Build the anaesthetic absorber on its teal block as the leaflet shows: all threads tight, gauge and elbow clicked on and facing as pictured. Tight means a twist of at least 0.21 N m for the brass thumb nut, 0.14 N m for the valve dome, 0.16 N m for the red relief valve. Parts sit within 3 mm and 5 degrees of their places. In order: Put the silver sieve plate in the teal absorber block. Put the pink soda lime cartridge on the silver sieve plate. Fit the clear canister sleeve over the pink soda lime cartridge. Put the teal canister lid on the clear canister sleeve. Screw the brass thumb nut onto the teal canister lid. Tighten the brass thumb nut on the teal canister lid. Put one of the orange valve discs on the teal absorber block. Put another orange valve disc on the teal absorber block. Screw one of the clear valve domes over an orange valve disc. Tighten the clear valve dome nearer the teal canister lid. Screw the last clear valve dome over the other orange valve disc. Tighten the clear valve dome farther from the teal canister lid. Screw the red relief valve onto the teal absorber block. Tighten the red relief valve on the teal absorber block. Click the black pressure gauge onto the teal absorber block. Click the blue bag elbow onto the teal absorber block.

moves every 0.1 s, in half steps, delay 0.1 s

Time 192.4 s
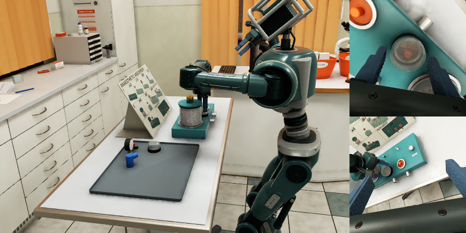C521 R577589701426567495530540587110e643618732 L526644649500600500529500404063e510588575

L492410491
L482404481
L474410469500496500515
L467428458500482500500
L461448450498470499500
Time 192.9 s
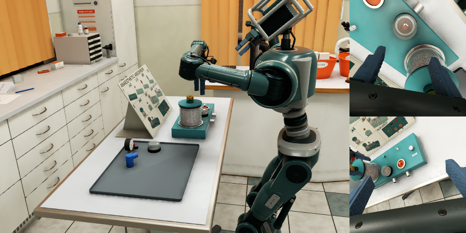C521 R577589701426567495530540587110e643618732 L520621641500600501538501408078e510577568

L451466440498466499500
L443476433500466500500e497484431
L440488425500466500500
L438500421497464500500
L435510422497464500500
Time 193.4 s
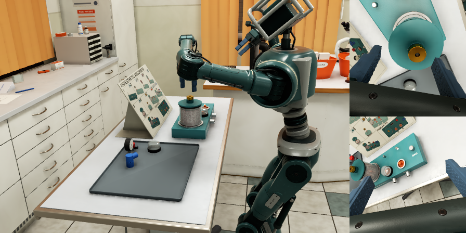C521 R577589701426567495530540587110e643618732 L503617621500600500566500425078e509575549

L435516422500466500500
L438524421500466500500
L438532424499466502500
L440538428497468500500
L441542429500470500500
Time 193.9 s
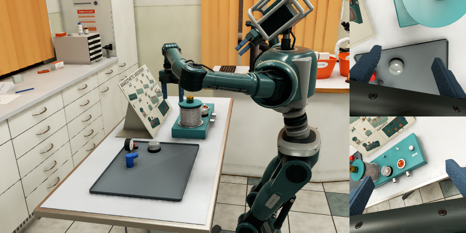C521 R577589701426567495530540587110e643618732 L488624603500600500585500447078e511580532

L444548429500470500500
L444552429499468502500
L446556433499468502500e511516468
L449560438500470500500e510518472
L461570453500478500500
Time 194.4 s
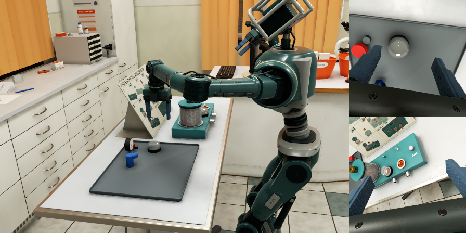C521 R577589701426567495530540587110e643618732 L472639584500600500597500474078e514587522

L475580467500488500500
L488570483
L497548495
L499524502
hold
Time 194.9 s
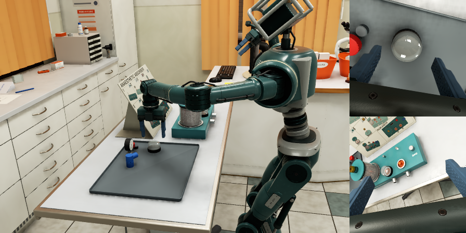C521 R577589701426567495530540587110e643618732 L469654579501600500598500480078e514593520

hold
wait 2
L500518497
L498538496499500502500
L498544496
L500538500
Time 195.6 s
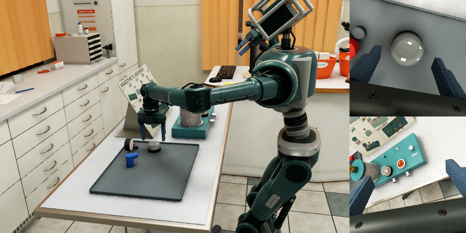C521 R577589701426567495530540587110e643618732 L468660579500600500598500479078e514596520

L502522501
hold
hold
L500500500500500500460
L498500499500500500460
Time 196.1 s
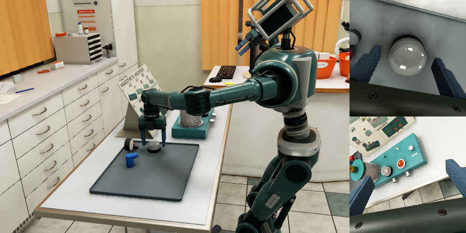C521 R577589701426567495530540587110e643618732 L469664579500600500598500479078e514597521

L498500499500500500460
L500500500500500500460
L500500500500500500460
L500500500500500500490
L500500500500500500490
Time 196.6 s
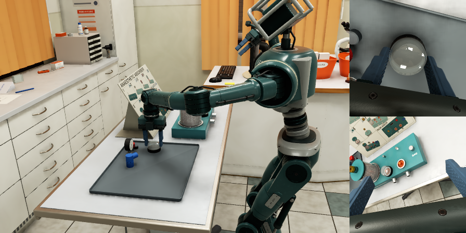C521 R577589701426567495530540587110e643618732 L468664579500600500598500479054e514597521

L500500500500500500490
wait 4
L500472500
L500444500
L500416503
L502400504
L507394511e499452507
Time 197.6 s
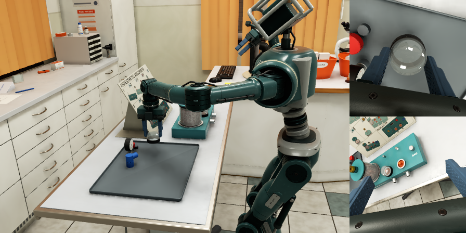C521 R577589701426567495530540587110e643618732 L469647579499600500598500479054e514591520

L512396520500498500500
L521402535500492500500
L530414545500486500500
L539428557498476499500
L544440566498468499500
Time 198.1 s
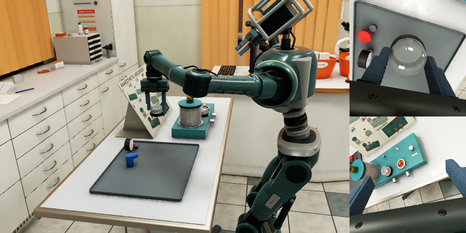C521 R577589701426567495530539587110e643618732 L477620592500600500600500494054e513580526

L549452576500464500500
L554462582500464500500
L558470588500466500500
L559474589500466500500e497470562
L559482589502466501500
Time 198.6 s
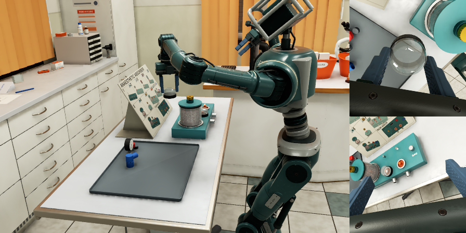C521 R577589701426567495530539587110e643618732 L492611615500600499596501527054e511572542

L559488589502466501500
L561494590501466498500
L561500590501464498500
L558508591500464500500
L559514589500466500500
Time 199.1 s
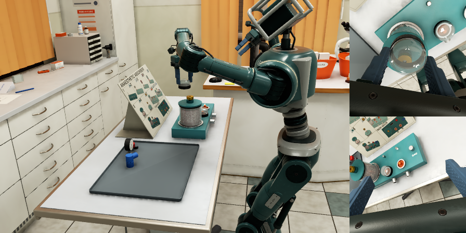C521 R577589701426567495530539587110e643617732 L508610637500600500584500554054e512567563

L559520589502466501500
L558524588502466501500
L559528586500466500500
L557534582500466500500
L549550573502468501500
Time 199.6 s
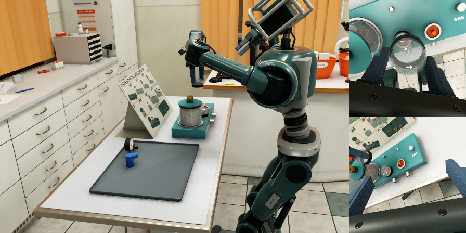C521 R577589701426567495530539587110e643617732 L525619663500600499560500580054e519568586

L539564560502474501500e524520556
L527582540500484500500
L517590524
L508578512
L503554503
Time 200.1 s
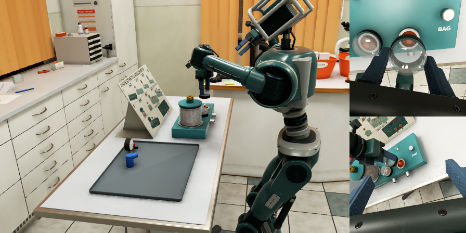C521 R577589701426567495530539587110e643618732 L531639671500600499551500586054e523577597

L500528497
L498508499
hold
hold
L500506500
L500516500
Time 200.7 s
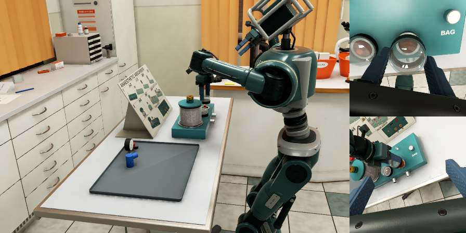C521 R577589701426567495530540587110e643618732 L531643671500600500552500586054e522579597

L500524500
L500524500
L502522501
L500518500
L500516500502500501500
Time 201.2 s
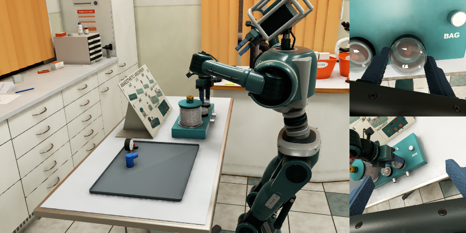C521 R577589701426567495530540587110e643618732 L531648671500600500552500586054e522582598

L500514500
L500508500
hold
hold
L500504500500516500500
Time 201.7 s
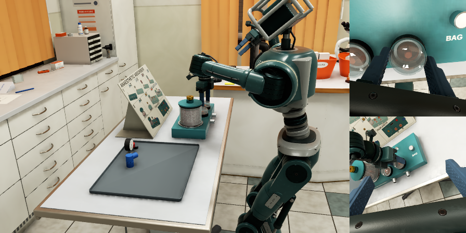C521 R577589701426567495530539587110e643618732 L531650671500600500553500585053e522583597

L500504500500538500500
L499504502500566500500
L499506502500588497500
L499504502500598497500
L500504500501600498500
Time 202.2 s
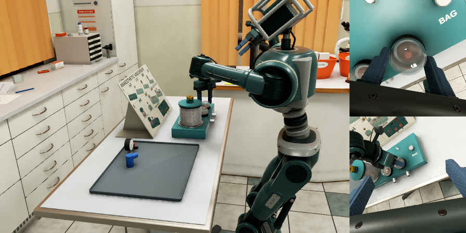C521 R577589701426567495530540587110e643618732 L531650671500600500593500538053e521585598

L500504500501600498500
L500504500501600498500
L500504500500600497500
L500504500500600497500
L500504500501602496500
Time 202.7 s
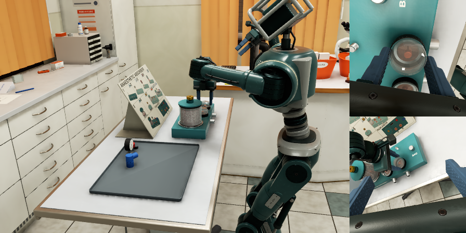C521 R577589701426567495530540587110e643618732 L530650671499600500585501448053e521587597

L500504500500602497500
L500504500500600497500
L500504500498600496500
L500502500497600497500
L500502500498600499500
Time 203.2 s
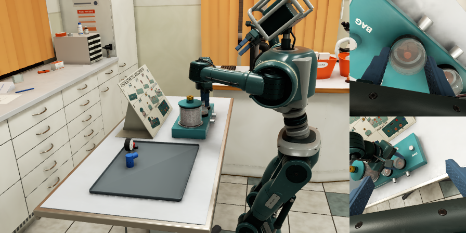C521 R577589701426567495530540587110e643618732 L530650671500600501498501400053e520589597

L500502500498600499500
L500502500498600499500
L500500500498600499500
L500500500498592499500
L500500500498558499500
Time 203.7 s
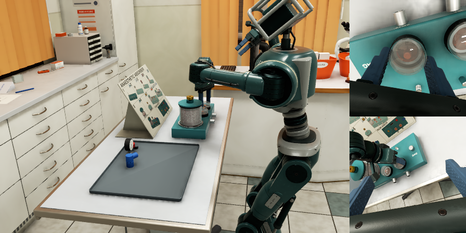C521 R577589701426567495530540587110e643618732 L530651671500600500421500438053e520591597

hold
hold
hold
L500500500500500500510
hold
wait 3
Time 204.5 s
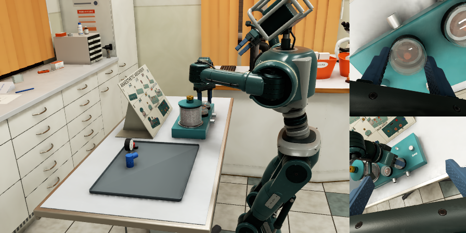C521 R577589701426567495530540587110e643618732 L530651671500600500419500441058e520591597

hold
hold
hold
L500500500499476502500
L500500500499434502500
L500500500500406500500
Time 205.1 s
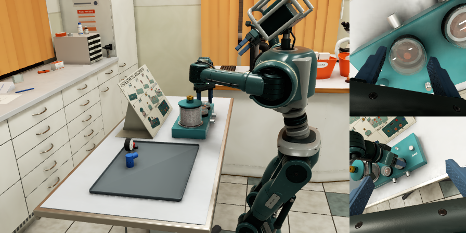C521 R577589701426567495530540587110e643618732 L531651671500600499435499424063e520591597

L500498500500398500500
L500498500499396502500
L500500500499394502500
L500500500500394500500e500488497
L500500500500396500500
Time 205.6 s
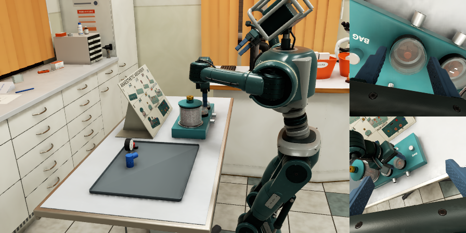C521 R577589701426567495530540587110e643618732 L530650671500600500528500404063e520589597

L500500500499396502500
L500500500499396502500
L500500500500394500500
L500500500500396500500
L500500500499396502500
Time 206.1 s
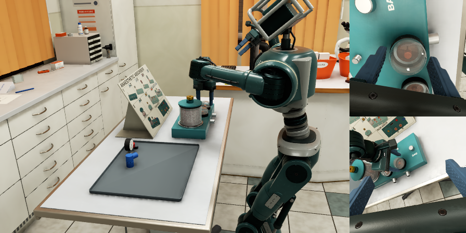C521 R577589701426567495530540587110e643618732 L530650671501600500596499470063e521587597

L500500500499396502500
L500500500499396502500
L500498500499394502500
L500500500499394502500
L500500500499396502500
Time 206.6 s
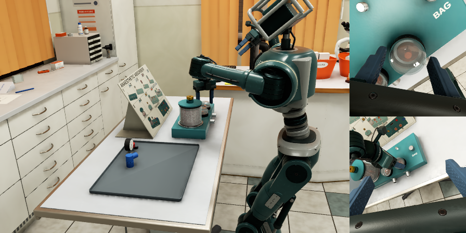C521 R577589701426567495530540587110e643618732 L530650671500600500583500556063e521585597

L500500500499396502500
L500500500500396503500
L500500500500396503500
L500500500500394500500
L500500500500394500500e506482502
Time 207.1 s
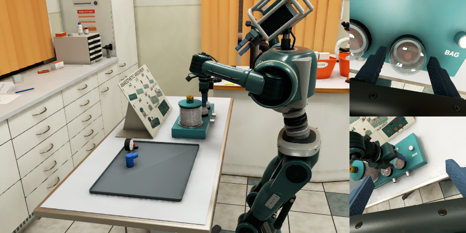C521 R577589701426567495530540587110e643618732 L531650671499600500498500600063e522582598

L500500500499396502500
L500498500499396502500
L500500500500396500500
L500500500500420500500
L500500500500462500500
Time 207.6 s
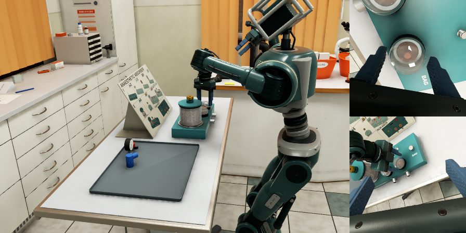C521 R577589701426567495530540587110e643618732 L530650671500600500414500550063e524577599

L500500500500490500500
hold
L500500500500500500460
L500500500500500500460
L500500500500500500460
